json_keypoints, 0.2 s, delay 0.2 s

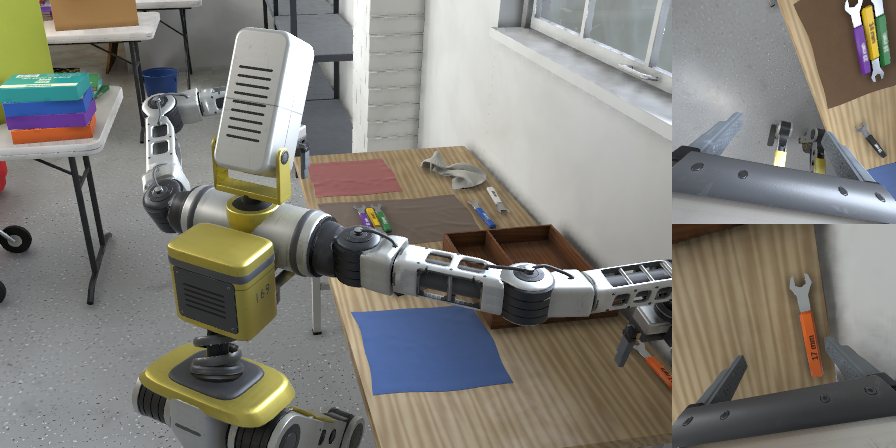R 271 -726 59, 16 13 -98, 63 -78 0, 108. L 439 187 197, 0 0 -100, 0 -100 0, 110. Base. Camera -884 -681 866, 78 42 -47, 48 -88 0
{"right": {"points": [251.1, -742.3, 176.7, 230.4, -676.8, 59.3, 311.1, -776.1, 59.4]}, "left": {"points": [438.7, 187.5, 316.8, 438.8, 122.4, 196.8, 438.8, 252.4, 196.7]}, "base": [0.0, 0.0, 0.000]}

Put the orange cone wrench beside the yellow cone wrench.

{"right": {"points": [255.3, -745.5, 156.5, 234.4, -680.3, 39.0, 315.0, -779.7, 39.2]}}
